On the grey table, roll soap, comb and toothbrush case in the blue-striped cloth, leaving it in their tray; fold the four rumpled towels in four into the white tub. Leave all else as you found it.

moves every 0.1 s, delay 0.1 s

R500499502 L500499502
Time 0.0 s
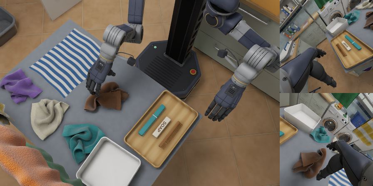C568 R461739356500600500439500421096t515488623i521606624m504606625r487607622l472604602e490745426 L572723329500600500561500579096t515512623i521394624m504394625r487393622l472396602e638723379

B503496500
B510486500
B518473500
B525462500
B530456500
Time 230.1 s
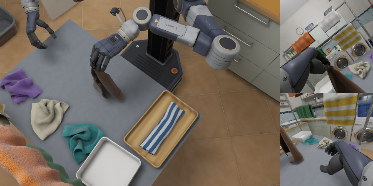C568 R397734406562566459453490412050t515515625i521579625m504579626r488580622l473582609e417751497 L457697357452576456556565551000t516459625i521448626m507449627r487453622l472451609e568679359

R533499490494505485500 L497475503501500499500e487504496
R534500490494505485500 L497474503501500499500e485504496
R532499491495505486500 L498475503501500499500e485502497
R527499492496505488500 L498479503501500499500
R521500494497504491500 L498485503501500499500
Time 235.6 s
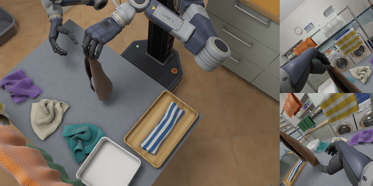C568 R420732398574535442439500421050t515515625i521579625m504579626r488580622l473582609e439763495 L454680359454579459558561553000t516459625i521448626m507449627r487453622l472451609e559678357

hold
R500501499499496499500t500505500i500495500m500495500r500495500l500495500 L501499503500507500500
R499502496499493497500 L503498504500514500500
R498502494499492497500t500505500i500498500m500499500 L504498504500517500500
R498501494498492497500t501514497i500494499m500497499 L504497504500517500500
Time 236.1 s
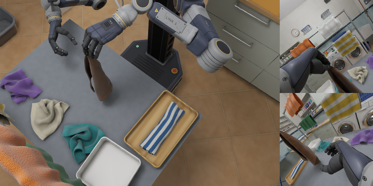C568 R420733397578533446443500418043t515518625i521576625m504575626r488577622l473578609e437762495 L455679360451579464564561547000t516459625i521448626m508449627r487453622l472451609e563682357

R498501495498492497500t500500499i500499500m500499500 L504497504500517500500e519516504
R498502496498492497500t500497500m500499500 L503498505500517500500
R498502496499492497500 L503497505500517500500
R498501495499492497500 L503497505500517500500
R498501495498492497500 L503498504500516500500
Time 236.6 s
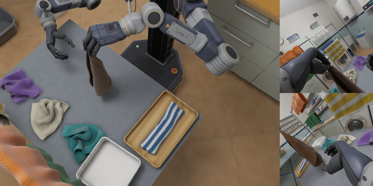C568 R419734394587526458456501410039t515520624i521574625m504574625r488575622l473577609e430759492 L456678363442579481576561524000t516459625i521448626m508449627r487453622l472451609e572691359

R498502495498493497500 L503498504500517500500
R499502495499493497500 L502498504500517501500
R500501495499493497500 L502498505500517501500e492515499
R500501495499492497500 L503498505500517500500e488513498
R500501495499492498500 L503498505500517500500e483513497
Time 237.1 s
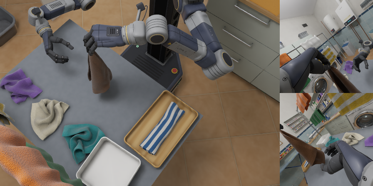C568 R418735391593520470470501405039t515520624i521574625m504574625r488575622l472577609e423755488 L457678365439579500579561500000t516459625i521449626m508449627r487453622l472451609e570701359

R500501495499493498500 L502499505500517500500e482511497
R501501495499493497500 L502498505500517500500
R501501495500493497500 L503498506500517500500
R502501495500493497500 L503499506500517500500
R502501495499493498500 L503498505500516500500
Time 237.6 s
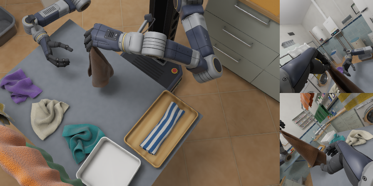C568 R418735389598515484484501401040t515520624i521574625m504574625r488575622l472577609e418751482 L458677368442579520575562475000t515459625i520453624m508449627r487453622l472451609e561706357

R502500495499493498500 L502498505500516500500
R503500495500493497500 L502499506500517500500
R503501495500493497500 L502499506500517500500e480493497
R502501495500493498500 L502498506499517500500
R503501495500493498500 L502498506499516500500
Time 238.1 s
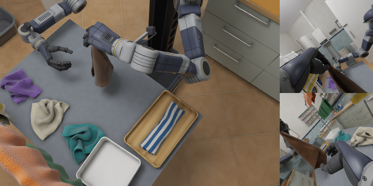C568 R419736386600509497497500400040t515520624i521574625m504574625r488575622l473577609e415746474 L459676371451579537563562453000t515459625i521452625m508449627r487453622l472451609e551706356

R503500495500493497500 L502499506500516500500
R503500495500493498500 L502499506500517499500
R503500495500493498500 L502498506500517499500
R503501496500494498500 L502498506500515500500
R502500498499496499500 L501499505500509500500
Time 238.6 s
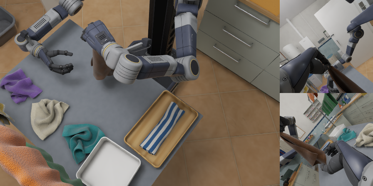C568 R420736383599505511511500401040t515520624i521574625m504574625r488575622l472577609e412740466 L461676375465579550545561435000t515459625i521452625m508449627r487453622l472451609e539702355

hold
R502499502500500500500 L502500502500501500500
hold
hold
hold
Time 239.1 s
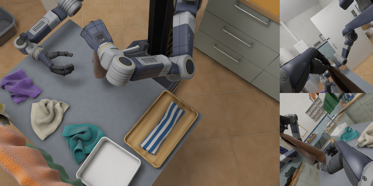C568 R421736383599504514514500401040t515520624i521574625m504574625r488575622l472577609e412738463 L461676376469579553539562432000t515459625i521452625m508448627r487453622l472451609e535701356

hold
hold
R501499501 L501499501
hold
hold
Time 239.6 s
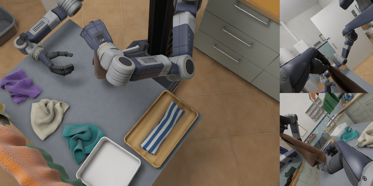C568 R421737383599504514514500401040t515520624i521574625m504574625r488575622l473577609e412738463 L461676376469579553540562432000t515459625i521452625m508448627r487453622l472451609e535701356

hold
hold
hold
hold
hold
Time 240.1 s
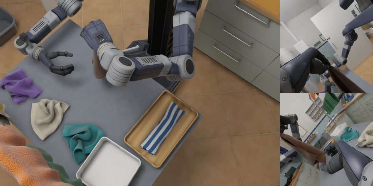C568 R421736382599504514514500401040t515520624i521574625m504574625r488575622l472577609e412738463 L461676376469579553540562432000t515459625i521452625m508448627r487453622l472451609e535701356

hold
R509496498500498500500
R518493495500495501500e500495493
R524492493499494502500e501494491
R525492493499494502500
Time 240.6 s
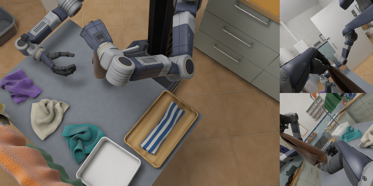C568 R424735381598504518518500402040t515520624i521574625m504574625r488575622l473577609e412737462 L461676376469579553540562432000t515459625i521452625m508448627r487453622l472451609e535701356

R524492495500494501500
R522494497500495501500
R519496500500497501500
R516498502
R514499504500499500500
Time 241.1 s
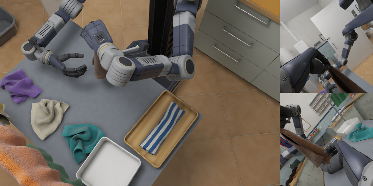C568 R436732379596507527527500404040t515520624i521574625m504574625r488575622l472577609e415737459 L461676375469579553540562432000t515459625i521452625m508448627r487453622l472451609e535701356

R514500506
R514500506
R514500506
R514500506
R512500505
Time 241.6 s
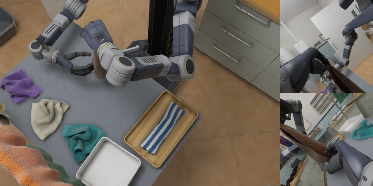C568 R444732381596507528528500404040t515520624i521574625m504574625r488575622l472577609e417743462 L461676376469579553540562432000t515459625i521452625m508448627r487453622l472451609e535701356

R507500504
hold
hold
hold
hold
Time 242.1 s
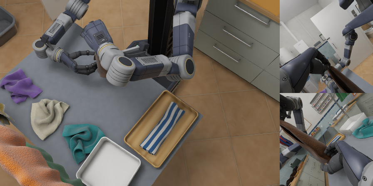C568 R447733382596507528528500404040t515520624i521574625m504574625r488575622l472577609e419745464 L461676376469579553540562432000t515459625i521452625m508448627r487453622l472451609e535701356

hold
hold
hold
hold
hold
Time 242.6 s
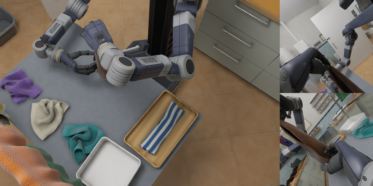C568 R447732382596507528528500404040t515520624i521574625m504574625r488575622l472577609e419745464 L461676376469579553540562432000t515459625i521452625m508448627r487453622l472451609e535701356

hold
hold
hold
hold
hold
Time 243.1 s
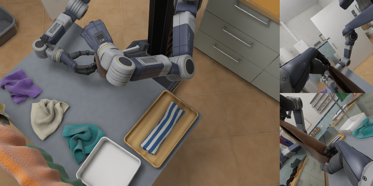C568 R447732382596507528528500404040t515520624i521574625m504574625r488575622l472577609e419745464 L461676376469579553540562432000t515459625i521452625m508448627r487453622l472451609e535701356

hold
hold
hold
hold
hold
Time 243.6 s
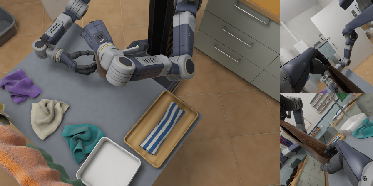C568 R447732382596507528528500404040t515520624i521574625m504574625r488575622l473577609e419745464 L461676376469579553540562432000t515459625i521452625m508448627r487453622l472451609e535701356

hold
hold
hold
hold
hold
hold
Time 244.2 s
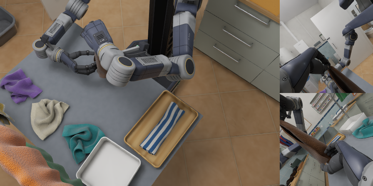C568 R447732382596507528528500404040t515520624i521574625m504574625r488575622l472577609e419745464 L461676376469579553540562432000t515459625i521452625m508448627r487453622l472451609e535701356

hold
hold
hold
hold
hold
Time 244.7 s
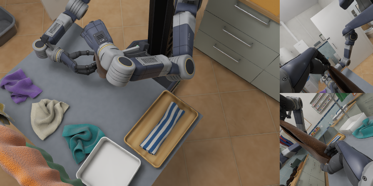C568 R447732382596507528528500404040t515520624i521574625m504574625r488575622l472577609e419745464 L461676376469579553540562432000t515459625i521452625m508448627r487453622l472451609e535701356

R503500503t500501500i500498500m500498500r500498500l500498500
R505500504t500509500i500490500m500495500r500494500l500495500
R505500505i500495500m500495500l500494500
R505500505t500504500i500495500m500495500r500494500l500495500
R505500505t500503500i500497500m500495500r500494500l500495500
